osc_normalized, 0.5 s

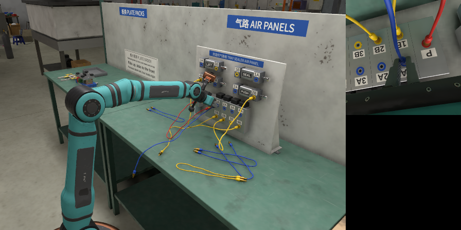R 824 334 1029, 75 31 -58, -37 93 0, 12. Base. Camera 214 -944 1597, 25 88 -41, 96 -28 0

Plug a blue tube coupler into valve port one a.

[0.004, 0.004, -0.006, 0.000, 0.000, 0.000, 1.00, 0.000, 0.000, 0.000]
